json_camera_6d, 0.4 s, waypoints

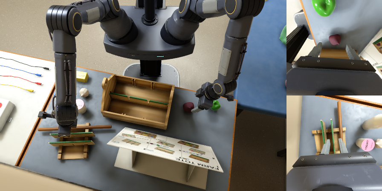R -347 149 1018, -31 41 86, -2 -91 42, 28. L 252 32 1094, -30 32 90, -27 87 -40, 81. Base. Camera 1892, -3 -43 -90
{"right": {"position": [-0.347, 0.149, 1.018], "rotation": [-0.950, -0.110, -0.291, -0.025, -0.905, 0.424], "gripper": 0.028}, "left": {"position": [0.252, 0.032, 1.094], "rotation": [0.915, 0.365, 0.172, -0.273, 0.873, -0.404], "gripper": 0.081}, "base": [0.000, 0.000, 0.000]}

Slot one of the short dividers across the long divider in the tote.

{"right": {"position": [-0.360, 0.160, 1.024], "rotation": [-0.951, -0.101, -0.293, -0.036, -0.902, 0.429], "gripper": 0.028}, "left": {"position": [0.252, 0.032, 1.094], "rotation": [0.915, 0.365, 0.172, -0.273, 0.873, -0.404], "gripper": 0.081}, "base": [0.000, 0.000, 0.000]}
